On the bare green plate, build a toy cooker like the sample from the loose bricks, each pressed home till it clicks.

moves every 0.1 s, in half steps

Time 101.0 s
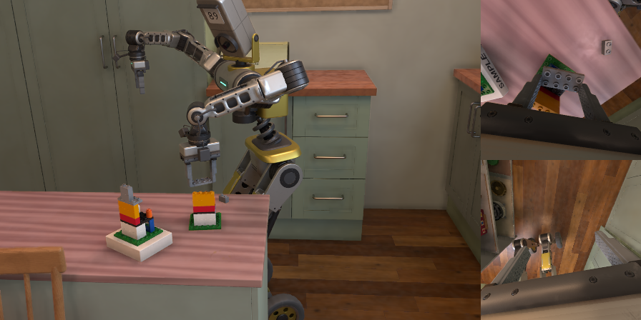C521 R388622770500600500468500595110e429579828 L465655596500600500592500539063e533577605

L506478451498538501500
L509480447500536500500
L509488443500532500500
L507502453500526500500
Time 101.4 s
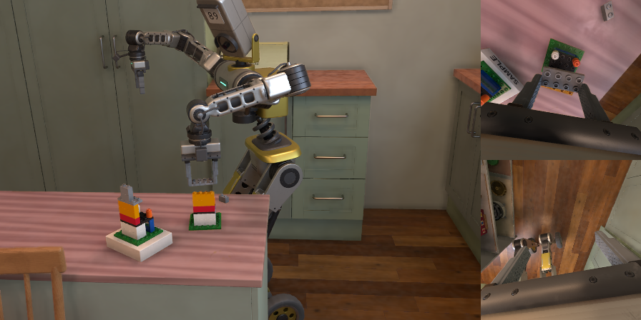C521 R388622770500600500468500595110e429579828 L467651584500600500599500513063e534580605

L504518474500518500500e496508495
L500520491e494504496
L499510498
hold
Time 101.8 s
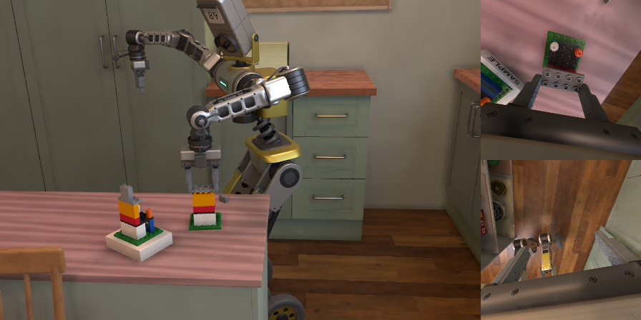C521 R388622770500600500468500595110e429579828 L467654581500600500600500505063e533582604

hold
L500500500
L499502498
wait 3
L500502500
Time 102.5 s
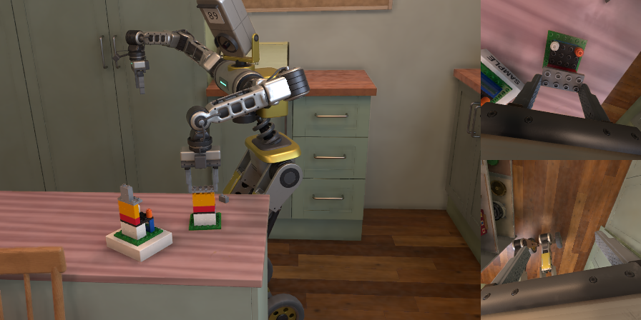C521 R388622770500600500468500595110e429579828 L467654580500600500600500505063e533582604

L500506500
L500512500
L500520500
L500526500
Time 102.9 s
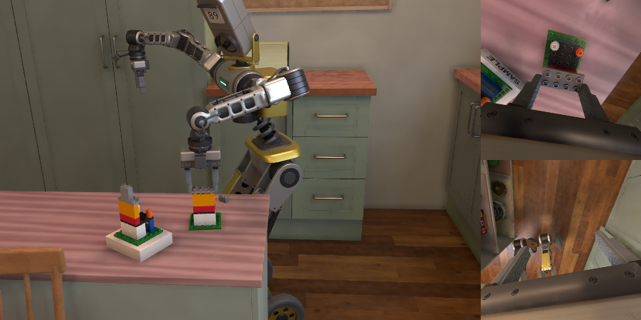C521 R388622770500600500468500595110e429579828 L467654580500600499600500505063e533583604

L500534500
hold
L500536500
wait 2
L500518500
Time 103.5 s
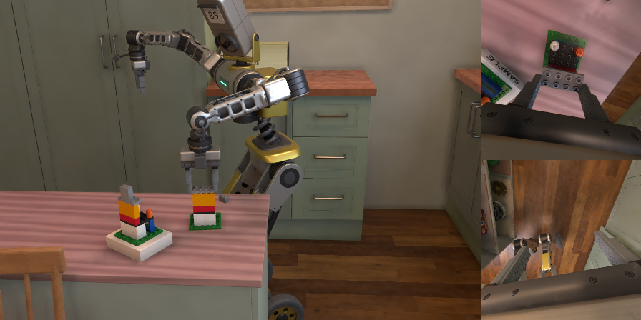C521 R389623770500600500468500595110e429579828 L467654580500600499600500505063e533583603

L500502500
L501498502
L501496502
L501496502
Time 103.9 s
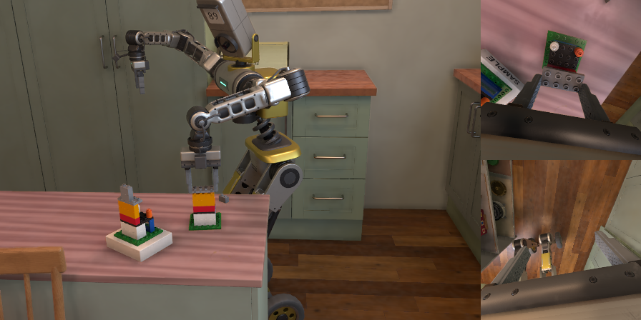C521 R388622770500600500468500595110e429579828 L467654581500600500600500505063e533582604

hold
hold
hold
L499500498500502500500
hold
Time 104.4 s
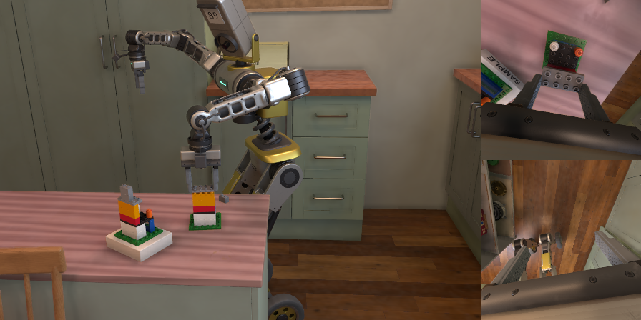C521 R388622770500600500468500595110e429579828 L467654580500600500600500504063e533582604

hold
hold
hold
L499500498
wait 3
L503502501
